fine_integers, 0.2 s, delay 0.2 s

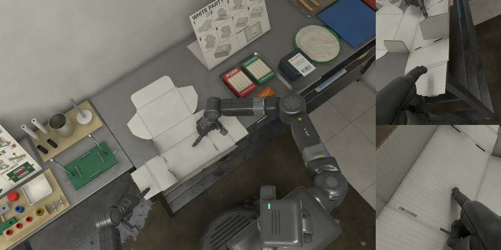R 503 -143 845, -7 -44 -89, 15 88 -45, 66, tips 15 16 107, 28 150 88, 6 44 74, -10 40 66, -21 39 60. L 417 334 859, -3 8 -100, -44 90 8, 63, tips 16 -15 107, 26 -143 97, 6 -44 74, -10 -40 66, -21 -39 60. Base. Camera 52 235 2261, 36 -20 -91, -58 -81 -5
50274,-14343,84546,-2564,-30147,7161,6589,1545,1579,10690,2758,14968,8837,631,4369,7450,-990,4022,6614,-2142,3916,5998,41653,33424,85893,7037,-30488,-1291,6320,1574,-1525,10710,2643,-14323,9679,619,-4367,7419,-980,-4018,6608,-2135,-3889,5993,0,0,0

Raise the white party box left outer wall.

49664,-14978,83250,-2392,-29688,8573,5134,1552,1531,10654,3039,14078,10020,629,4366,7480,-994,4029,6647,-2097,3844,6000,36922,38461,80820,9689,-30228,1968,6278,1534,-1555,10694,2627,-14279,9711,620,-4368,7428,-984,-4020,6520,-2112,-3891,6006,0,7,-2
